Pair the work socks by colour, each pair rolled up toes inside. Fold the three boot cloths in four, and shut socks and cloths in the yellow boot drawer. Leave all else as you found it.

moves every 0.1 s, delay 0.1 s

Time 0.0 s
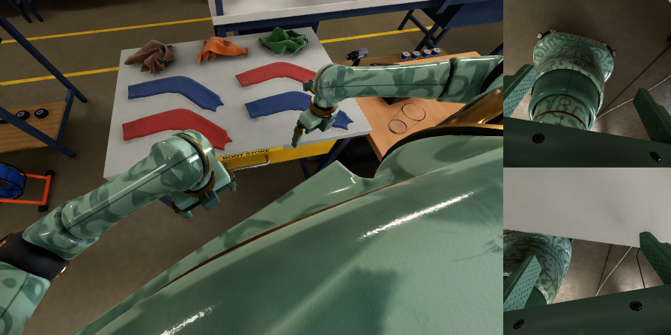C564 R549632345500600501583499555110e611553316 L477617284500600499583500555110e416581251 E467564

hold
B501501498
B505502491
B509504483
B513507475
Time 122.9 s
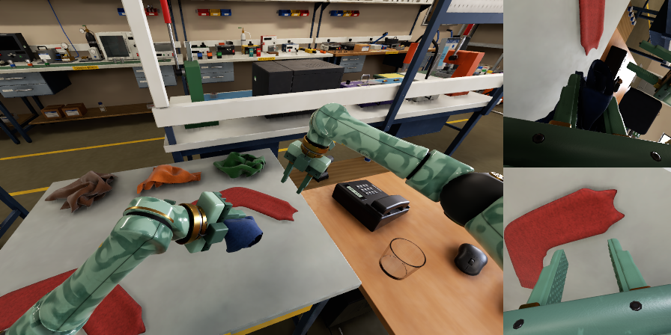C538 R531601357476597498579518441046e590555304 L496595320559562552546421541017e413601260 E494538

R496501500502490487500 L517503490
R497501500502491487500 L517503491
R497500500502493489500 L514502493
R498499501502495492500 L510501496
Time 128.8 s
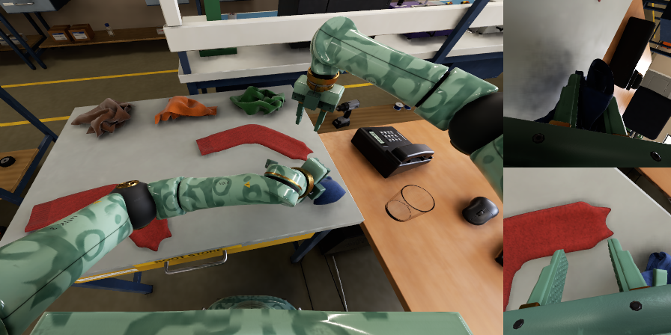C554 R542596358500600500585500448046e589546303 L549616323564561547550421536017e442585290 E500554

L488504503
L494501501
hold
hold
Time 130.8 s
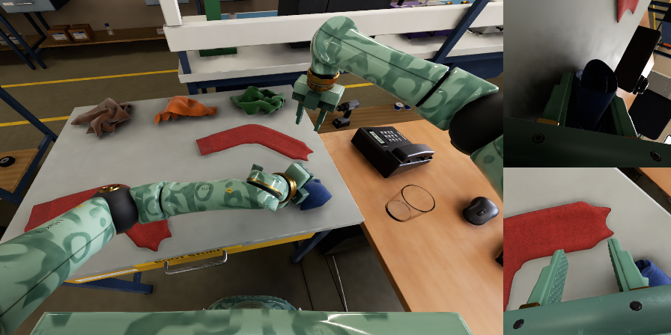C554 R542595358500600500585500448046e589546303 L542617322564561546550421536042e435587288 E500554

L503495502
L502496501
hold
hold
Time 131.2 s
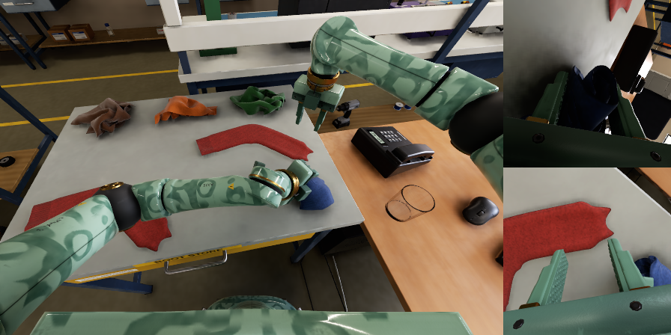C554 R542595358500600500585500448046e589546303 L543616323564561546550421536042e436586289 E500554

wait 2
L498500504
L496499508
L493499513e493491506
L490499515
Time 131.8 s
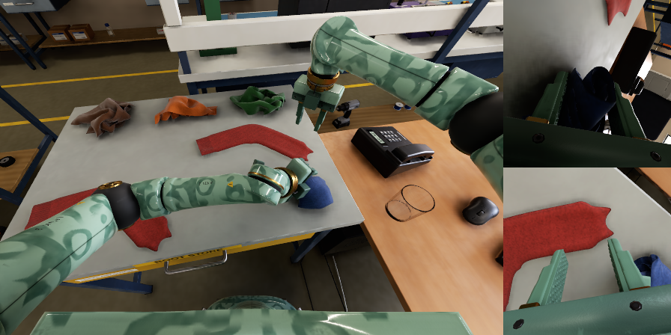C554 R542595358500600500585500448046e589546303 L542616324564561547550421536042e436585289 E500554

L487498514
L485497511
L485492506
L485488502
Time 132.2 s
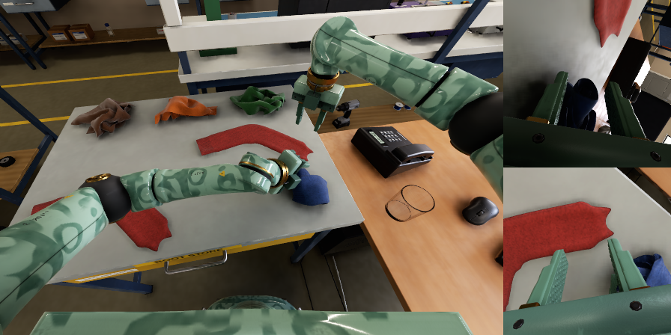C554 R542596358500600500585500448046e589546303 L536615331564561546550421536042e429581291 E500554

L486485499
L487484498
L487485498499501502500e488486506
L486486498498501504500e489482509
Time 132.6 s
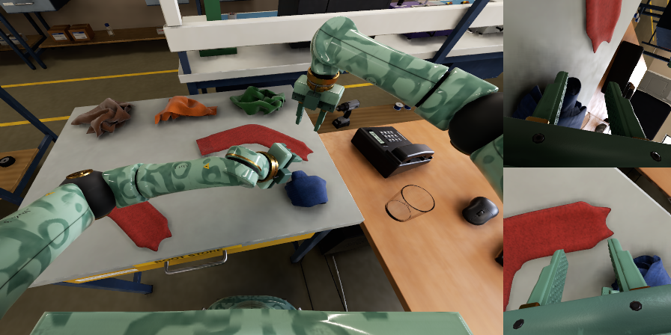C554 R542596358500600500585500448046e589546303 L530609331564562546550421536042e423577293 E500554

L486487497498502506500
L485486496498502507500
L486486496498502507500
L486486497497502506500
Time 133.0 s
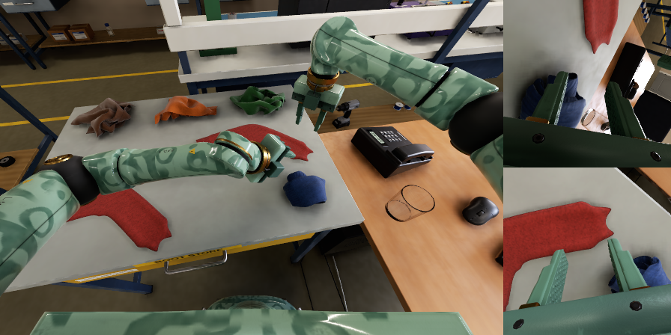C554 R542596358500600500585500448046e589546303 L525603329560567543557426536042e420571295 E500554

L486485497497502506500
L486486497498502507500
L489489497498501506500
L493492498498501504500
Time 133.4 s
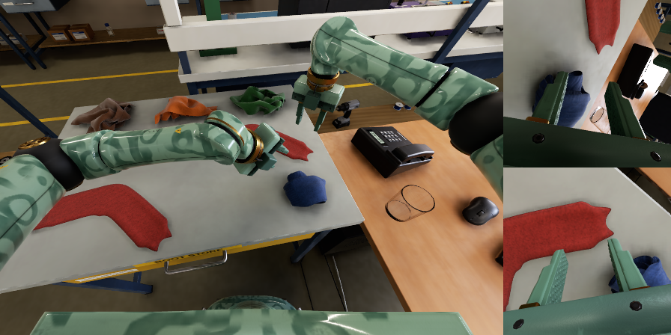C554 R542596358500600500585500448046e589546303 L518597328555574539564433537042e417564298 E500554

L497495499
hold
hold
R500499499500500500491 L490500504499500502495
